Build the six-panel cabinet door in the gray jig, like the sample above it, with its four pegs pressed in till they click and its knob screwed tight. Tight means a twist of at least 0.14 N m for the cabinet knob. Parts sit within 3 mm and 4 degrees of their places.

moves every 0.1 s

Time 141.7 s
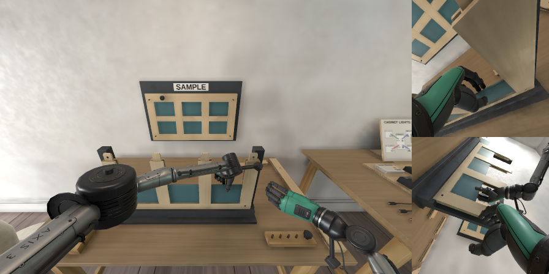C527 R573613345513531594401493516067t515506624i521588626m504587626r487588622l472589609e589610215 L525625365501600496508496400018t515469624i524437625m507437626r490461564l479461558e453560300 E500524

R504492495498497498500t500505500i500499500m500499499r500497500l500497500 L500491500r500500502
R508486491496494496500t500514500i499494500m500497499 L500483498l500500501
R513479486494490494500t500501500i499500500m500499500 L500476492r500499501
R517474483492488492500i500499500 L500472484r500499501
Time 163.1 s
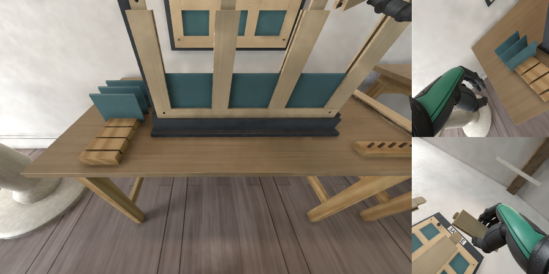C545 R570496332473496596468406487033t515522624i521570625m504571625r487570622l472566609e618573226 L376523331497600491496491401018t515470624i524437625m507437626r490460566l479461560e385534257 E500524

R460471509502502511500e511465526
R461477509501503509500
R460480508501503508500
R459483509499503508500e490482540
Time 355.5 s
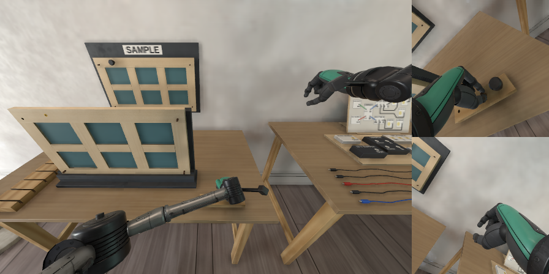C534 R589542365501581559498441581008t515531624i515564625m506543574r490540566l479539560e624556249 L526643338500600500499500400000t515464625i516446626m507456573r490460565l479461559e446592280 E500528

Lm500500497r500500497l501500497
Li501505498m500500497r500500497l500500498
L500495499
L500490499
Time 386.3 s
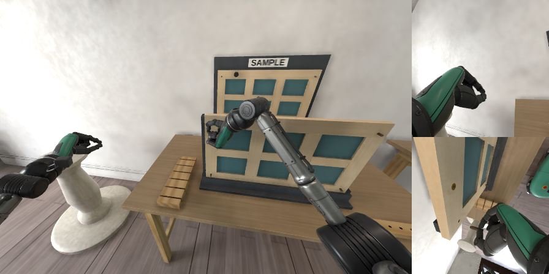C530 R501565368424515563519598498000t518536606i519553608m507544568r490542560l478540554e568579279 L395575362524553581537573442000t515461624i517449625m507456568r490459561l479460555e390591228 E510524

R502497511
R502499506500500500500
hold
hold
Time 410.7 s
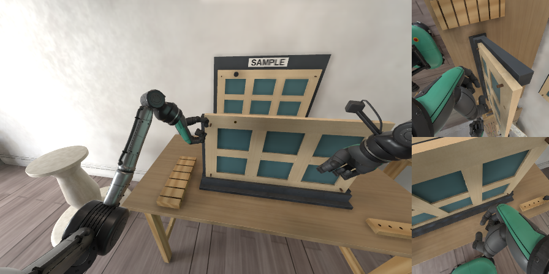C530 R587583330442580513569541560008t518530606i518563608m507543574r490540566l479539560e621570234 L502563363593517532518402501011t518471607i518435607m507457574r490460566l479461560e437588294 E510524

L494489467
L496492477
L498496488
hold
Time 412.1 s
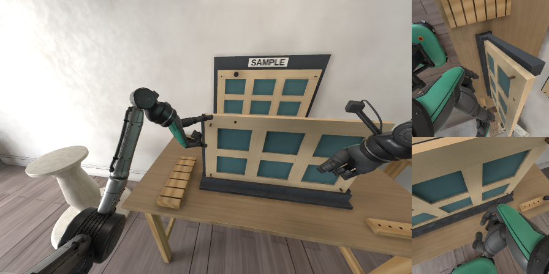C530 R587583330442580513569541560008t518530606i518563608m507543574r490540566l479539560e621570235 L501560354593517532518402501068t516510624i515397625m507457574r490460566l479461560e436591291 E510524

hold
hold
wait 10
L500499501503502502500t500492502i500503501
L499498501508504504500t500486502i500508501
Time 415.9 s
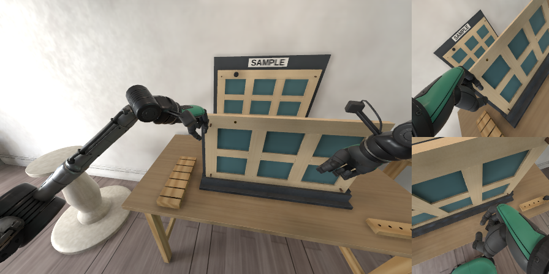C530 R587583330442580513569541560008t518530606i518563608m507543574r490540566l479539560e621570235 L497560352520592533439538431008t515469625i516437625m506457574r490460566l478461559e406571291 E510524

L499501500519517519500
L499501500519517520500
L500501500519516520500
L500501501519516520500
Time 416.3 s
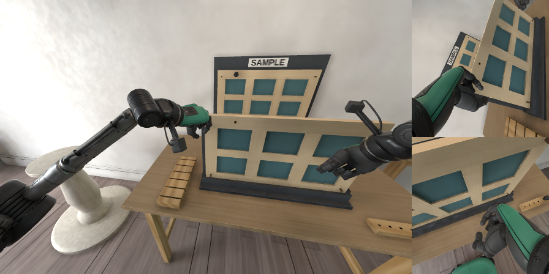C530 R587583330442580513569541560008t518530606i518563608m507543574r490540566l479539560e621570235 L496560353504582557414532460008t515469625i516437625m506457574r490460566l478461559e404568290 E510524

L500502502519516521500
L500501502519515521500
L500501502519515521500
L500501502519515521500
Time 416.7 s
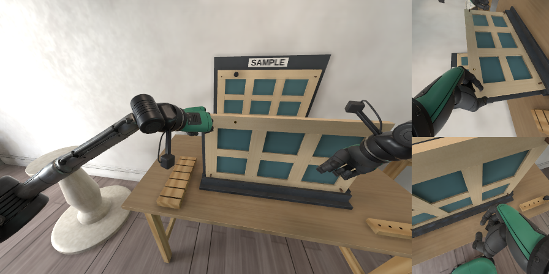C530 R587583330442580513569541560008t518530606i518563608m507543574r490540566l479539560e621570235 L496560355497562578401509489008t515469625i516437625m506457574r490460566l478461559e401565290 E510524

L501500502520515521500
L501501502519514521500
L501502502519513522500
L502502502519513522500
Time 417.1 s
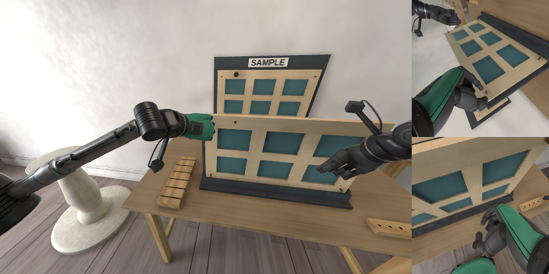C530 R587583330442580513569541560008t518530606i518563608m507543574r490540566l479539560e621570235 L496560357499536593403477508008t515469625i516437625m506457574r490460566l478461559e400562289 E510524

L501503502519513523500
L501503501518513523500
L501503501517512521500e496491499
L501502501515510519500
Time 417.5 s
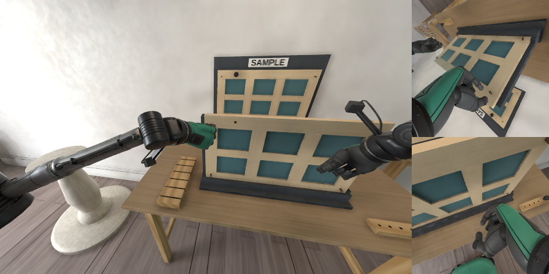C530 R587583330442580513569541560008t518530606i518563608m507543574r490540566l479539560e621570235 L497560358510510599419443514008t515469625i516437625m506457574r490460566l478461559e398559289 E510524

L501502501511507515500
L501502502507505510500
L502501508
L503499515501501501500
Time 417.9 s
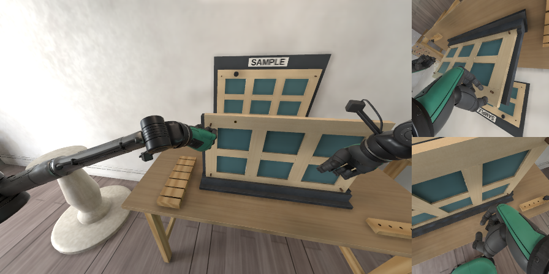C530 R587583330442580513569541560008t518530606i518563608m507543574r490540566l479539560e621570235 L498561358517500599430429512008t515469625i516437625m506457574r490460566l478461559e398558289 E510524

L503499518
L503500517
L502500511
hold
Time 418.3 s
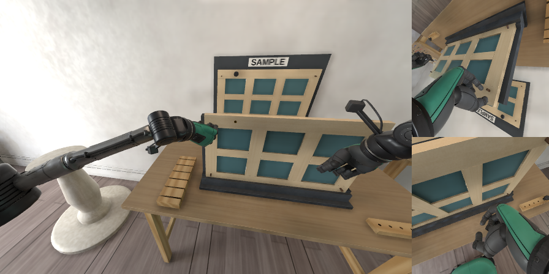C530 R587583330442580513569541560008t518530606i518563608m507543574r490540566l479539560e621570234 L500560366518500598430429512008t515469625i516437625m506457574r490460566l478461559e401558291 E510524

hold
hold
hold
hold
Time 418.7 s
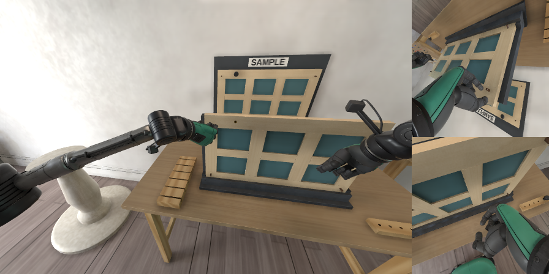C530 R587583330442580513569541560008t518530606i518563608m507543574r490540566l479539560e621570235 L500560366518500598430429512008t515469625i516437625m506457574r490460566l478461559e401558291 E510524

L501500503
L502501507
L503501509500499500500
L503501510
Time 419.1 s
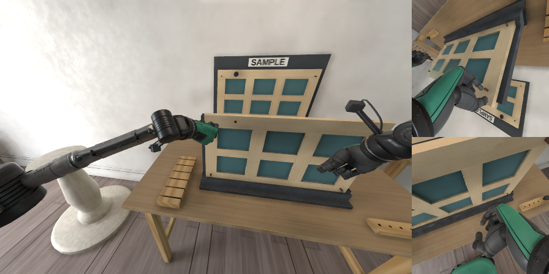C530 R587583330442580513569541560008t518530606i518563608m507543574r490540566l479539560e621570235 L501561369517500599430429512008t515469625i516437625m506457574r490460566l478461559e402559292 E510524

L502500510
L502499510
L501499509
L501500508
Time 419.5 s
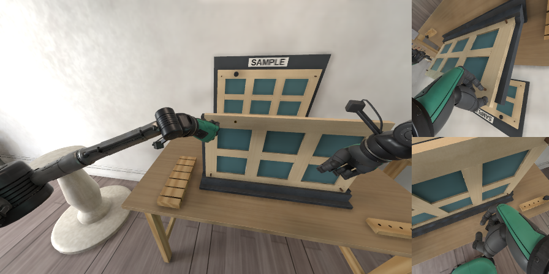C530 R587583330442580513569541560008t518530606i518563608m507543574r490540566l479539560e621570235 L501561373517500599430429512007t515469625i516438625m506457574r490460566l478461559e404559294 E510524

L500500509
L500500509i499498501
L500500509
Li499496502
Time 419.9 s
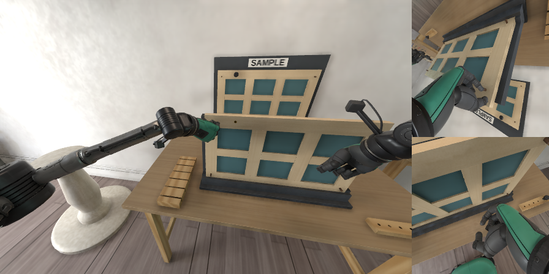C530 R587582330442580513569541560008t518530606i518563608m507543574r490540566l479539560e621570235 L502561374517501598430429513006t515469625i516440624m506457574r490460566l478461559e405559295 E510524

L499499509i499495502
L499499509i499494502
Li499493502
Li499493502
L499500507i498492502
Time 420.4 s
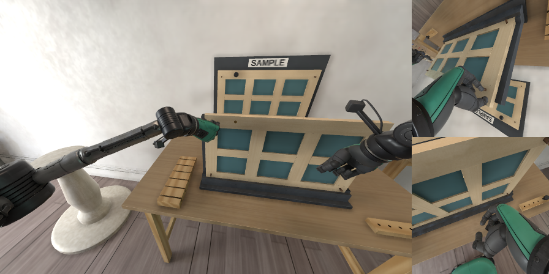C530 R587582330442580513569541560008t518530606i518563608m507543574r490540566l479539560e621570236 L502561374517501598430429513006t515469625i516440625m506457574r490460566l478461559e405559295 E510524

L498500498
L497500487i498492502
L496499475500500500500i500498500
L494495468i501503499
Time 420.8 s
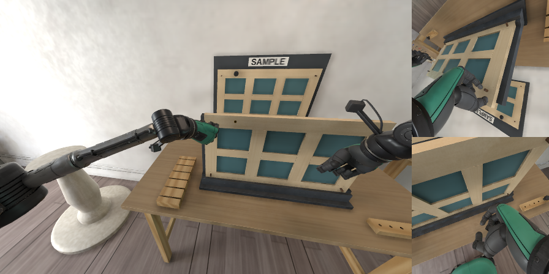C530 R587583330442580513569541559008t518530606i518563608m507543574r490540566l479539560e621570234 L500561367517501599430429512010t515469625i514432627m506456574r490460566l478461559e402559291 E510524

L493491462i501504499
L493488460i500503499
L495490469
L497494481
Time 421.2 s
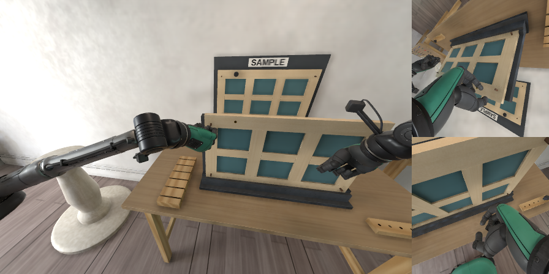C530 R587583330442580513569541560008t518530606i518563608m507543574r490540566l479539560e621570235 L498557352517500598430429512008t515469625i515437625m506457574r490460566l478461559e396557288 E510524

L499497492
hold
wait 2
Lt500502500i500498501m500500501
Lt499510501i500489502m499500510
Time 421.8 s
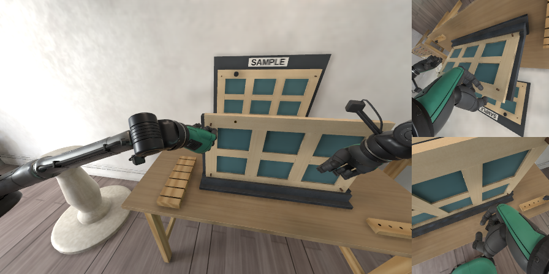C530 R587583330442580513569541560008t518530606i518563608m507543574r490540566l479539560e621570235 L497556350517500599430429512008t515470625i515436626m506457574r490460566l478461559e396556287 E510524

Lt499523502i502480503m498486535
Lt500535499i507465499m499463546
Lt501529498i507472498m499442537
Lt501518497i506483496m502451515
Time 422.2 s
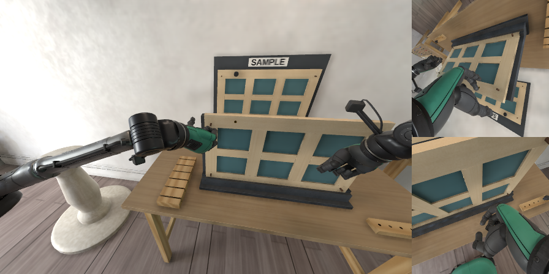C530 R587583330442580513569541560008t518530606i518563608m507543574r490540566l479539560e621570235 L497556350517500599430429512075t515502625i521402627m504422623r490460566l478461559e396556287 E510524

Lt500510498i503492498
Lm501490499
hold
hold
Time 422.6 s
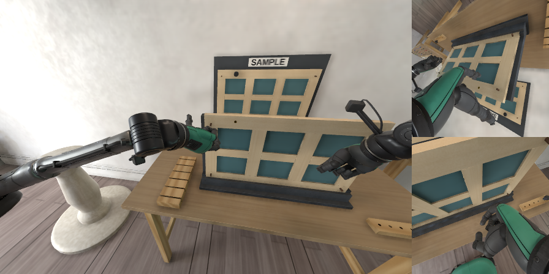C530 R587583330442580513569541560008t518530606i518563608m507543574r490540566l479539560e621570235 L497556350517500599430429512096t515512623i524396625m506394625r490460566l478461559e396556287 E510524

R503499501502498497500
R506497502503496493500
R509496502505495489500
R511496503506493487500
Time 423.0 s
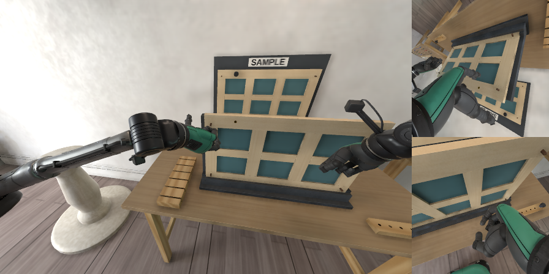C530 R590582331449585514570531565008t518530606i518563608m507543574r490540566l479539560e621569234 L497556350517500599430429512096t515512623i524396625m506394625r490460566l478461559e396556287 E510524

R512496503507492486500
R512496504507493485500
R512497504507493485500
R512497503507493486500
